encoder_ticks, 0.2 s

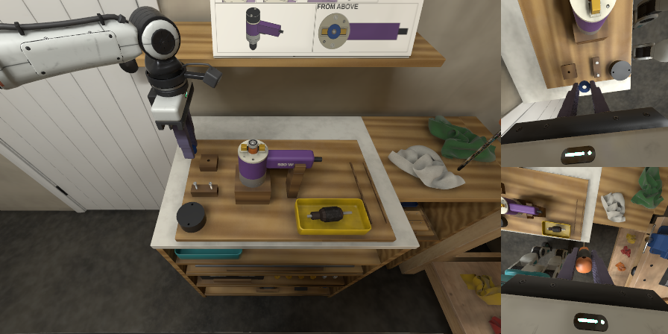R joints 128 64 -97 96 110 -115 -145, 403 -373 390, 0 0 -100, 0 -100 0, 33. L joints 93 30 -97 83 93 -84 -37, 524 148 153, 1 0 -100, -100 1 -1, 28. Torso joints 401. Base. Head 0 52. Camera 145 0 563, 62 0 -79, 0 -100 0
3503,2780,943,3139,3299,741,398,33,3109,2384,941,2998,3110,1088,1629,28,401,0,0,2048,2049,2640

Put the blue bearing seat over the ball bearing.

3503,2780,943,3138,3300,740,398,0,3149,2335,962,2990,3145,1043,1668,18,401,0,0,2048,2049,2638
